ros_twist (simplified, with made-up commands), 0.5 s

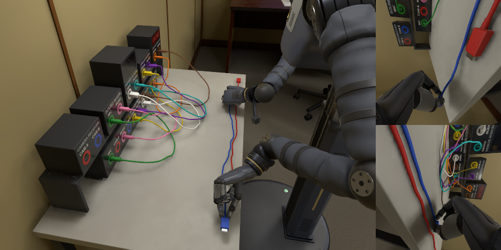R 272 -199 12, 11 -74 -66, 99 9 5, 2, tips 14 35 124, 16 59 125, 6 43 74, -10 42 64, -21 39 58. L 249 390 38, 1 76 -65, -100 -3 -5, 0, tips 14 -38 125, 16 -55 126, 6 -44 67, -10 -42 60, -21 -40 54. Base. Camera 266 829 673, 15 -78 -61, -98 -18 0

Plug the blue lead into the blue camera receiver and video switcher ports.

right_twist: {linear: {x: 0.000, y: -0.008, z: 0.000}, angular: {x: 0.00, y: 0.00, z: 0.00}}
right_gripper: {position: 0.006}
right_thumb: {thumb_x: 0.002, thumb_y: -0.002, thumb_z: -0.001}
right_index: {index_x: 0.000, index_y: 0.000, index_z: 0.000}
right_middle: {middle_x: 0.000, middle_y: 0.000, middle_z: 0.000}
right_ring: {ring_x: 0.001, ring_y: -0.003, ring_z: 0.002}
right_little: {little_x: 0.000, little_y: 0.001, little_z: 0.002}
left_twist: {linear: {x: 0.000, y: 0.000, z: 0.000}, angular: {x: 0.00, y: 0.00, z: 0.00}}
left_gripper: {position: 0.000}
left_thumb: {thumb_x: 0.000, thumb_y: 0.000, thumb_z: 0.000}
left_index: {index_x: 0.000, index_y: 0.000, index_z: 0.000}
left_middle: {middle_x: 0.000, middle_y: 0.000, middle_z: 0.000}
left_ring: {ring_x: 0.000, ring_y: 0.000, ring_z: 0.000}
left_little: {little_x: 0.000, little_y: 0.000, little_z: 0.000}
cmd_vel: {linear: {x: 0.000, y: 0.000}, angular: {z: 0.000}}
